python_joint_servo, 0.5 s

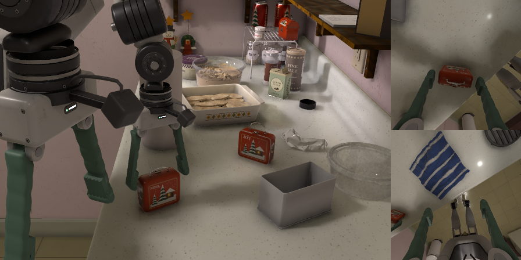R joints 165 1 -104 96 -70 49 -172, 434 12 262, 0 0 -100, 0 -100 0, 124. L joints 14 118 14 143 -67 18 118, 333 432 75, 3 -2 -100, -58 -82 0, 108. Torso joints 491. Camera 709 -306 560, -34 84 -42, 93 38 2
right.servo_j([2.888, 0.013, -1.819, 1.672, -1.222, 0.862, -3.010])
right.gripper.move(0.124)
left.servo_j([0.253, 2.058, 0.246, 2.498, -1.169, 0.307, 2.059])
left.gripper.move(0.108)
torso.move(0.491)

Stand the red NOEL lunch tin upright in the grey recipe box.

right.servo_j([2.887, 0.013, -1.820, 1.671, -1.221, 0.863, -3.011])
left.servo_j([0.215, 2.051, 0.240, 2.501, -1.155, 0.265, 2.060])
left.gripper.move(0.084)
